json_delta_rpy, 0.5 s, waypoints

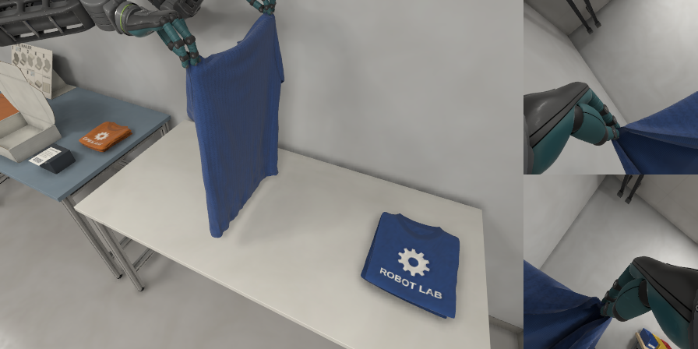R 778 -244 1495, 64 1 -77, 77 0 64, 0, tips 17 40 125, 22 52 126, 8 51 126, -12 47 121. L 778 136 1504, 64 -1 -76, -76 0 -64, 0, tips 16 -44 124, 22 -53 126, 4 -46 124, -13 -47 122. Base. Camera 1193 -740 1745, -33 65 -69, 90 44 0

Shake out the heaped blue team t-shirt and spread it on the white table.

{"right": {"position": {"x": 0.7, "y": -0.1, "z": 0.9}, "rotation": {"roll": 0.0, "pitch": -0.1, "yaw": 0.0}, "thumb": {"thumb_x": 2.9, "thumb_y": 39.8, "thumb_z": -22.0}, "index": {"index_x": -4.3, "index_y": -25.7, "index_z": -12.9}, "middle": {"middle_x": -2.9, "middle_y": -12.6, "middle_z": -7.0}, "ring": {"ring_x": 0.0, "ring_y": 0.4, "ring_z": 0.0}}, "left": {"position": {"x": 0.7, "y": 0.1, "z": 0.9}, "rotation": {"roll": 0.0, "pitch": -0.1, "yaw": 0.0}, "thumb": {"thumb_x": 3.9, "thumb_y": -36.6, "thumb_z": -21.3}, "index": {"index_x": -3.9, "index_y": 26.4, "index_z": -12.9}, "middle": {"middle_x": 1.2, "middle_y": 6.8, "middle_z": -4.2}, "ring": {"ring_x": 0.0, "ring_y": -0.2, "ring_z": -0.1}}, "base": {"forward": 75.9, "left": 0.1, "turn_left": 0.1}}
